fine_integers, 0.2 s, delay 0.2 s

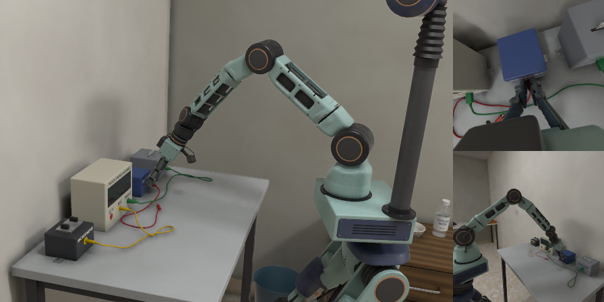R 633 -314 54, 48 -12 -87, -25 -97 0, 10. Base. Camera 451 1368 727, -4 -95 -31, -100 3 6
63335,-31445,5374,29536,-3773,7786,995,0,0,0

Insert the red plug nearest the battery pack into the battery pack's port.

63500,-31399,5386,29534,-3775,7789,2495,-11,2,-1
